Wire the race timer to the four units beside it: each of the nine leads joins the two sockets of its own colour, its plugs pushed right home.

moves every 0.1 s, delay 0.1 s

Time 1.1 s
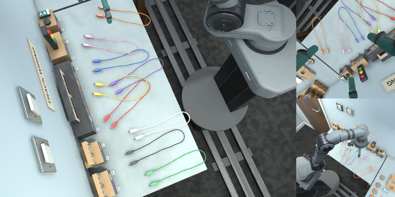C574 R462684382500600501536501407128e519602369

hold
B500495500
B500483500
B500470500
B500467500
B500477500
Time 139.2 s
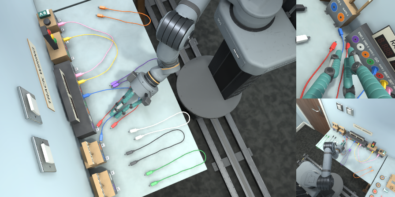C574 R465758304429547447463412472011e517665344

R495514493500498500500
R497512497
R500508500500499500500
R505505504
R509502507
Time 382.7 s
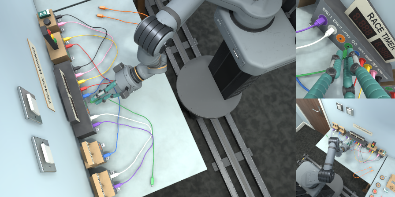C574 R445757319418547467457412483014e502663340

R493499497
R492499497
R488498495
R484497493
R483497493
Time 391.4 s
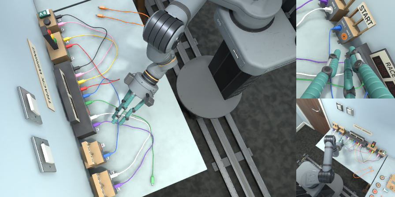C574 R473746293444547431471412463026e509653337

R527500467500480499500
R528500467500480500500
R529500466500480500500
R529500465500480499500
R530503463500481499500
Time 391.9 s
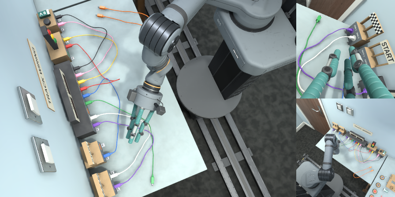C574 R488746275473547416486412455026e506652334

R532507461500481500500
R531514464500483500500
R526522470500487500500
R517520480500492500500
R507510491
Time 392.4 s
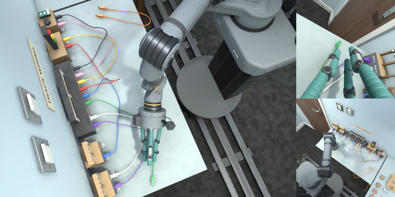C574 R503753257498547412500412453026e507660325

R501502499
R500500501500500500500
hold
hold
R500503492
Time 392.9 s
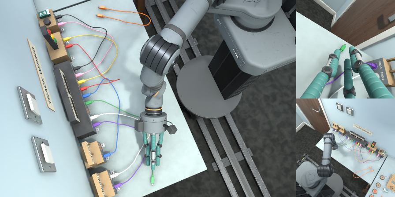C574 R504755255500547412500412453026e507661324

R500506483500501500500
R500509477500502500500
R500511476500503500500
R500513482
R500514489500502500500
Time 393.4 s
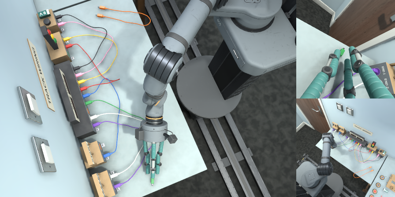C574 R504759246498547412499412453026e511666318

R499511495
R500508498500501500474
R500505499
R500504500501500500500
hold
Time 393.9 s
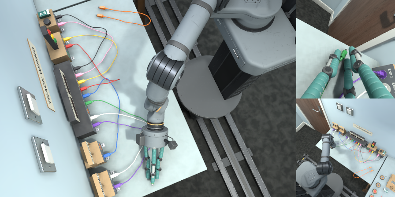C574 R505763243497546411498411454019e512670316

hold
hold
hold
hold
hold
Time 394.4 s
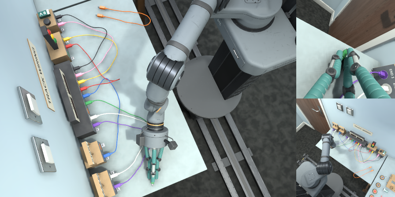C574 R504763243497547412498412453014e511670316

hold
hold
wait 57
R505489505
R513477511
R523473523
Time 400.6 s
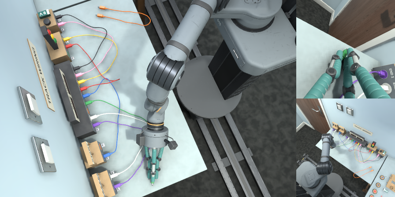C574 R505761245496547412498412453014e513665317

R529476534
R525476541499501500500
R515474545499503500500
R500472545499506500500
R486471544499508499500
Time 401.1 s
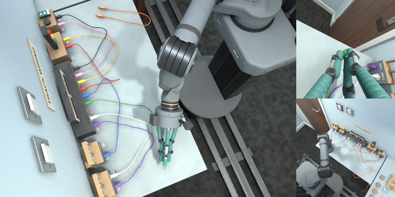C574 R516747264493547412497412453014e519651325

R476472541500509499500
R471473540500510500500
R469474540500511500500
R468475539499512500500
R465478539499513500500e498478542
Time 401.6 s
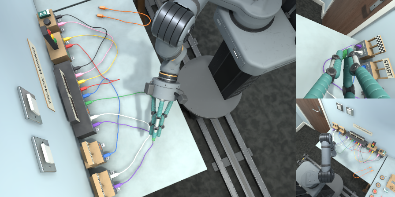C574 R502732286477548415487412454014e513638342

R463481538500513500500e504478547
R463482538500513500500
R462484537500514500500
R460487536500514500500
R459488536500514500500
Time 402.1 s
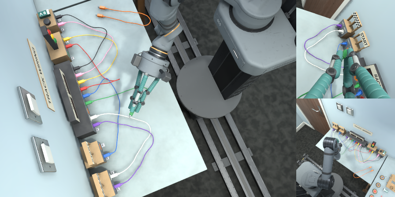C574 R483722306457547423477412459014e512628362

R461490539500514500500
R462492541500514501500
R464495542500514501500
R465498543500514500500
R467500545500514500500
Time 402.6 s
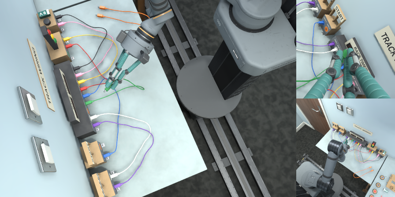C574 R462718328439547437467412466014e508624377

R469503547500514500500
R472507547500513500500
R474509548500512500500
R475510549500512500500
R475511549501511500500
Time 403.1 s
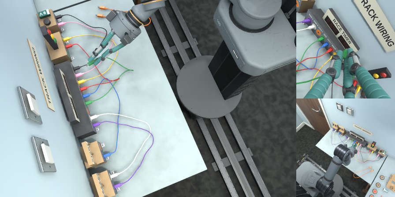C574 R446721353426547453460412475014e503628390

R475516546501510501500
R476523543500509500500
R479534535500508500500
R481543525500505500500
R482548513
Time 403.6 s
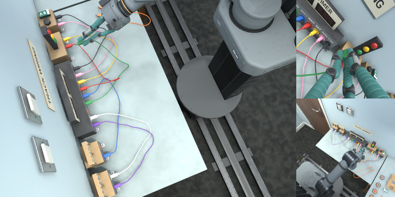C574 R434734375419547465457412482014e495643402

R482549504
R484542499501501499500
R488531496
R494517496
Re505507498
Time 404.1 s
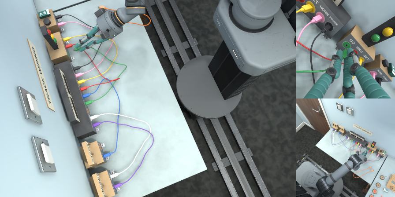C574 R426756377418547466456412482014e489662402

R500500499
hold
hold
hold
hold
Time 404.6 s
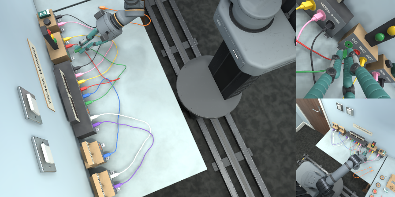C574 R425756377418547467456412482014e490662402

hold
hold
hold
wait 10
R494500497
R489500494
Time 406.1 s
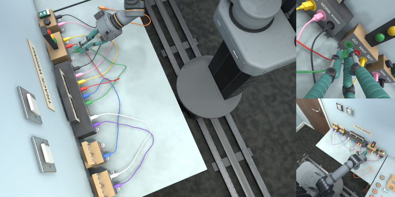C574 R425756377418547467456412482014e490662401

R488501494
R491501496
R492500497
R492499497
R488498494
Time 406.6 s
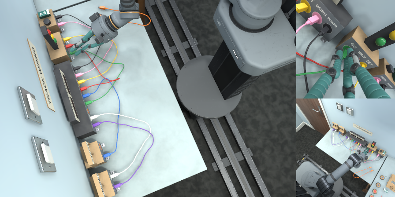C574 R421756375419548467456412482014e488662400

R484497491
R483496490
R484496490
R485496490
R486496490
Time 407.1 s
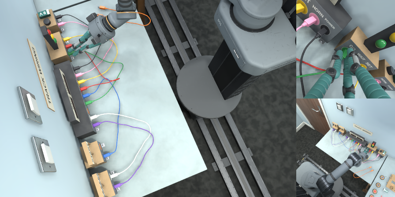C574 R419756374420550468453414482014e488661398

R492498494
R497499497
R498499498
R498499498499499502500
hold
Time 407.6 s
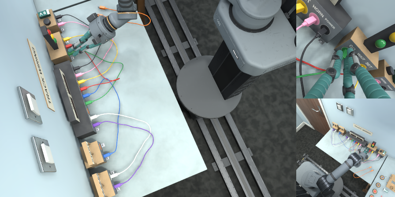C574 R419756374419548467455412482014e488662399

R498499497
hold
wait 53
R500500500500500500500
hold
hold
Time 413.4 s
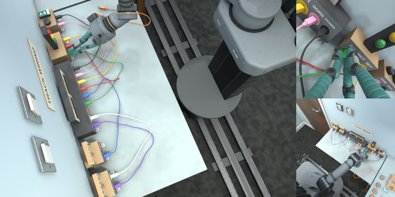C574 R419756374419548467456412482014e488662399

hold
R500500500500500500510
R500500500500500500507
hold
hold
R503497501
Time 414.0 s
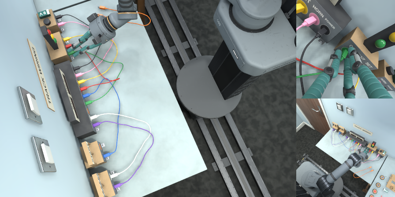C574 R419756374419548467456412482021e488662399

R511489504500499501500
R519480508500501501505
R523470513500504500500
R525466517500507500500
R527472525500510500500
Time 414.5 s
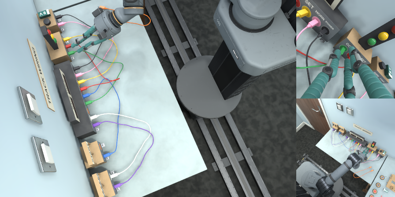C574 R427746378417547470456412484026e493650400

R529482532500512500500
R530492537500514501500
R531498539500515501500
R532501539500515500500
R533502539500515500500
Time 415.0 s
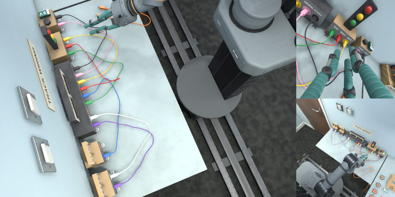C574 R443739396412547490453412494026e500646402

R533503540500515501500
R531508538500514501500
R528520534500513500500
R523529528500512500500
R517533520500509500500
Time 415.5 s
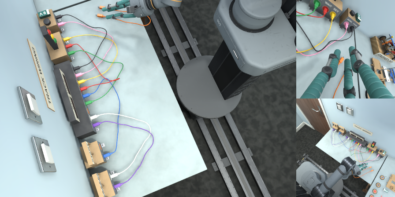C574 R459745415413547512453412507026e506656402

R511528513500506500500
R505515506
hold
R500500500
hold
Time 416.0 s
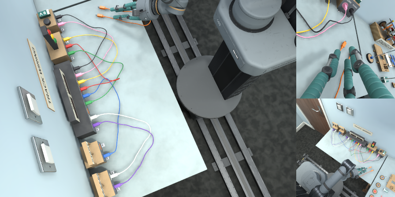C574 R463754420414547518454412510026e507664402

hold
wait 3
R492502502
R484504503500499500500
R477506504
R475507504500499500500
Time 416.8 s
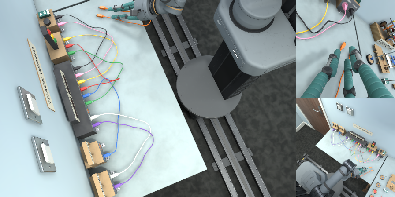C574 R459756421413547518454412509026e504665405

R476508503500498500500
R479510503
R485512503
R491512501500499499500
R496509500
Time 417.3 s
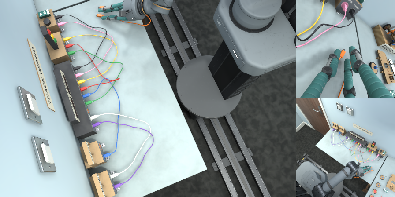C574 R448761423413547516454412508026e500669410

R499506501500500500474
R500504500
R500504500
R500503501
hold
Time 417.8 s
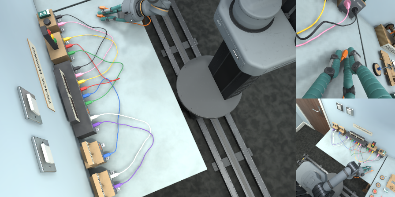C574 R447763422413546516454411508015e500671410

hold
hold
hold
hold
hold
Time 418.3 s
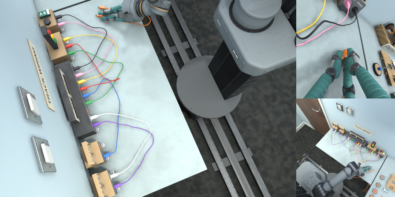C574 R447764423413547516454411508014e500671410

hold
hold
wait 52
R503487501
R508473499
R516464488
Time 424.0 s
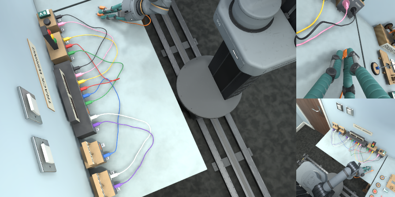C574 R449758423413547516453412508014e501665410

R523463478
R527466469
R528471464
R528476460
R526480456
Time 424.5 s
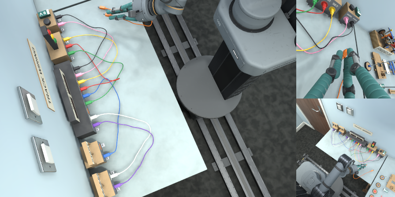C574 R463742407413548516453412508014e510650388

R524486452
R523490450
R522494449
R520496449
R519497448
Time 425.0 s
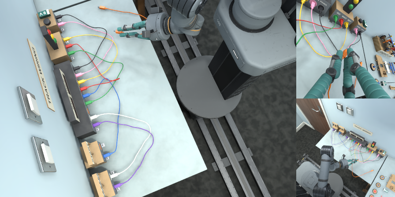C574 R475737381413547516454412508014e530645355

R519497448
R520497448499498500500
R520498448499496500500e534493471
R520498449500493500500e531495473
R519497449500491499500e528497473
